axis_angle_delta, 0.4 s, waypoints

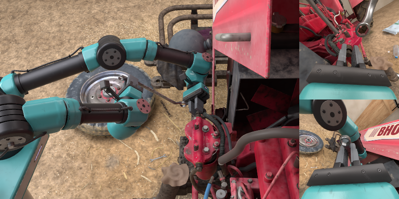R 549 256 1094, -8 100 -2, 64 7 76, 12. L 769 306 908, 9 -100 -1, -76 -7 -65, 17. Camera 836 -598 1972, -18 65 -74, 98 17 -9

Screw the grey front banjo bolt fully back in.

right position: 0.0 0.0 0.0; rotation: 0.34 -0.94 -0.01 0.2; gripper: 0.0
left position: -0.2 0.0 -0.3; rotation: 0.07 -1.00 0.00 16.5; gripper: 0.0
